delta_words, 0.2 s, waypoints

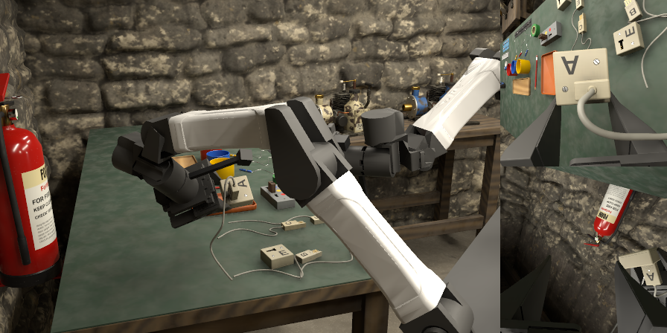R 96 341 966, -86 10 49, -45 27 -85, 75. L -62 351 906, 28 62 73, 27 68 -68, 54. Camera 1357, -1 31 95, 100 3 0

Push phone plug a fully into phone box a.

R right 8 down 15 away 31 tipnear 11 cw 5 close 1 L left 10 down 11 near 1 tipnear 5 ccw 5 tipright 3 close 5
